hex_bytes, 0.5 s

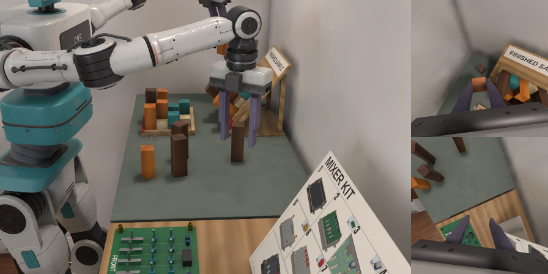R 77 446 972, 0 100 0, 87 0 -49, 58. L 71 374 1759, 29 93 23, 64 0 -77, 37. Camera 675, 0 42 91, 100 -1 0

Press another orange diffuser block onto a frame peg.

8008008008008008008BD3428E76CC6C67F9B50FFF
